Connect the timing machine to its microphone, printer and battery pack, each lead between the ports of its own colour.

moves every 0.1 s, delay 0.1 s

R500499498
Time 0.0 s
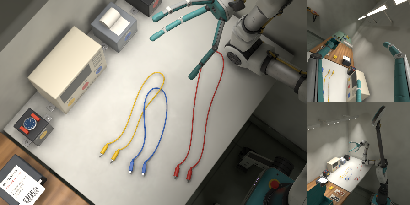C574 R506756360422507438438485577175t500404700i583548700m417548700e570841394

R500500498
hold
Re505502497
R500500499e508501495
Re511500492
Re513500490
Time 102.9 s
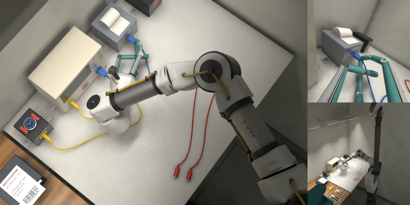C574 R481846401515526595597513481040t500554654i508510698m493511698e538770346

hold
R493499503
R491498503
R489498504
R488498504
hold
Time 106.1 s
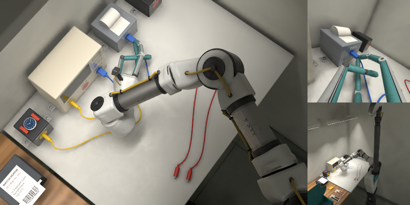C574 R483846400514526596597514482031t500554654i506501697m494500697e540769348

Ri517510501m484509500
Ri519510501m485509499
Ri508505502m492506501
Ri496499502m503500502
Ri491497502m509498504
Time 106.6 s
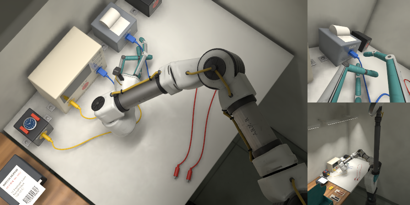C574 R483846400514526596597514482054t500554654i523511698m480509697e540769348

Rm508498502
Ri496499500m504499500
Rm501500499
Ri499500500
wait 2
R499493487
R500486475
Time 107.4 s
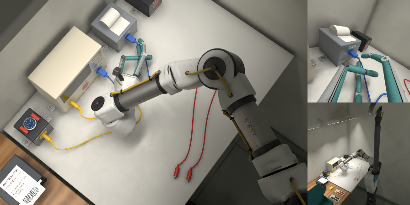C574 R483846400514526596597514482044t500554654i514508699m486508699e540769348

R506473466499499499500
R514463464497497499500m501500500
R519466465493492498500
R520477466489487497500
R519488467486483495500e543475512
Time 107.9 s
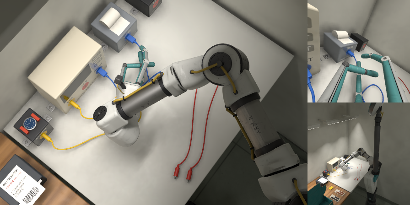C574 R486838389511529595598512485043t500554654i514508699m487508699e544763349

R518493467485482495500e545477511
R517495467484481495500
R517496467484481495500
R516496468484481495500
R516496468484481495500
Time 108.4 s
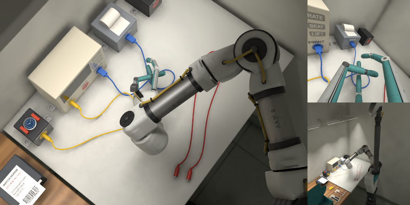C574 R492836377491547588600505507043t500554654i514508699m487508699e561753354

R515496468484481495500
R515497468484481495500
R515497468484481495500
R515497469484481495500
R515496469484481495500
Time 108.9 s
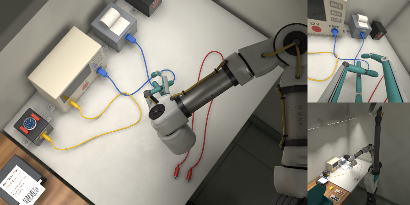C574 R497836364475565571595502531043t500554654i514508699m487508699e583751355

R515496470483480495500e561510492
R514497469483480495500e559515491
R514497469483480495500e556521490
R513498469484481495500e550529491
R513498470484481495500e544528489
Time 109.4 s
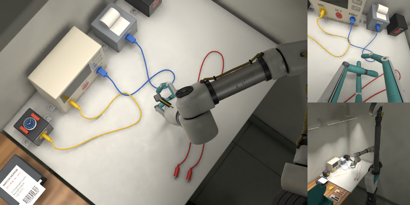C574 R502837350464581547584505554043t500554654i514508699m487508699e605755353

R513498471484481495500e539524489
R513498471484480495500
R513497471483480495500
R513498471483481495500
R512499471483481495500
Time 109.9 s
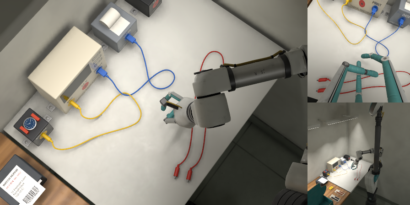C574 R507837337462591518568514572043t500554654i514508699m487508699e619763350

R511499471484481496500
R511500470484480496500
R511501470484480495500
R511506471483480495500
R511510472483481495500
